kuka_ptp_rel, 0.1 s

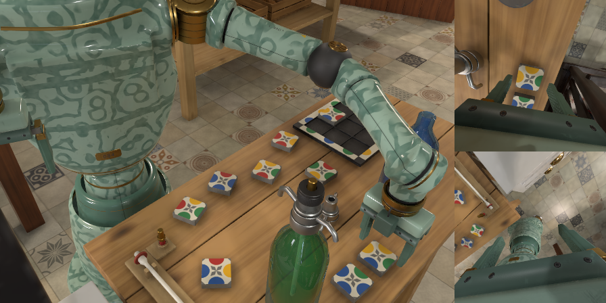R joints 126 42 -92 127 -104 110 -131, 385 -145 1007, 0 0 -100, 0 -100 0, 110. L joints 84 52 -73 61 112 -104 152, 593 466 809, 0 0 -100, 92 38 0, 72. Torso joints 227. Base. Camera 953 31 1465, -72 24 -65, 32 95 -1

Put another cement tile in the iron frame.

L: PTP_REL {A1 -0.81, A2 0.00, A3 -0.01, A4 0.13, A5 -0.60, A6 1.08, A7 -0.36}
